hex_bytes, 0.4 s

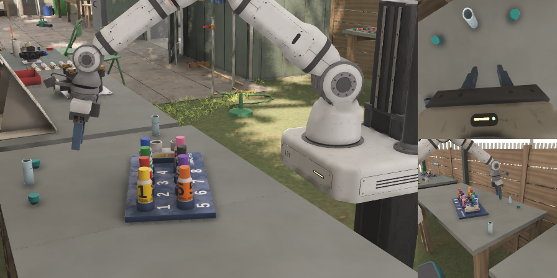R -343 444 1305, -20 98 -3, -10 1 99, 44. Base. Camera 1383, 0 32 95, 100 1 0

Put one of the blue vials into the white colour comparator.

C356D69217F28F9801987800800800
